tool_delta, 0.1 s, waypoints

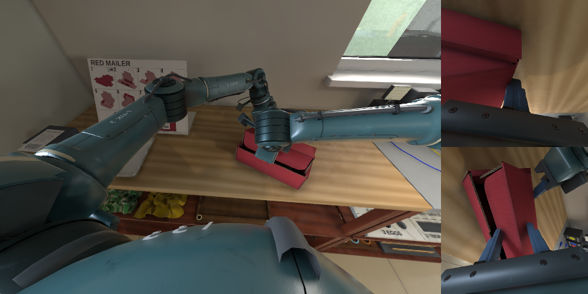R 165 330 326, 34 76 56, 40 -65 64, 47. L 201 379 462, 43 88 -20, 51 -6 86, 0. Base. Head 21 46. Camera 447, 0 72 70, 100 0 0

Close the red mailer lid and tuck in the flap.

R500489507493500500499 L500499501500500500501 B500500500 E497500
